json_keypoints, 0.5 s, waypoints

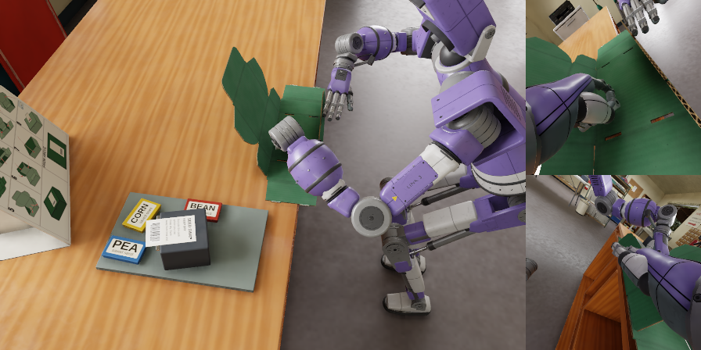R 381 -136 756, 5 28 -96, 15 95 29, 30, tips 55 104 74, 27 143 97, 4 154 102, -16 145 98. L 525 84 754, 1 -6 -100, -17 98 -6, 0, tips 33 -78 95, 29 -110 121, 5 -40 64, -10 -38 59. Base. Camera 467 1089 1737, 8 -68 -73, -99 -14 2
{"right": {"points": [374.2, -169.6, 870.6, 377.0, -159.2, 748.5, 384.5, -112.2, 762.8], "thumb": [55.2, 103.9, 74.0], "index": [26.6, 143.3, 96.9], "middle": [4.2, 153.7, 101.6], "ring": [-16.1, 145.0, 97.8]}, "left": {"points": [523.5, 91.1, 873.9, 523.3, 93.5, 753.5, 526.6, 73.8, 754.8], "thumb": [32.9, -77.6, 94.6], "index": [28.6, -110.0, 121.3], "middle": [5.5, -40.4, 63.7], "ring": [-10.2, -37.8, 58.8]}, "base": [0.0, 0.0, 0.000]}

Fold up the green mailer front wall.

{"right": {"points": [411.1, -160.0, 869.6, 410.1, -164.8, 747.2, 418.6, -116.8, 755.1], "thumb": [54.8, 104.2, 74.0], "index": [26.9, 143.2, 96.4], "middle": [4.3, 153.7, 101.5], "ring": [-24.8, 147.4, 91.3]}, "left": {"points": [523.9, 88.3, 860.8, 522.7, 97.8, 740.7, 526.0, 78.1, 740.8], "thumb": [32.9, -77.8, 94.5], "index": [25.4, -87.1, 126.3], "middle": [5.4, -40.4, 63.6], "ring": [-10.2, -37.8, 58.7]}}
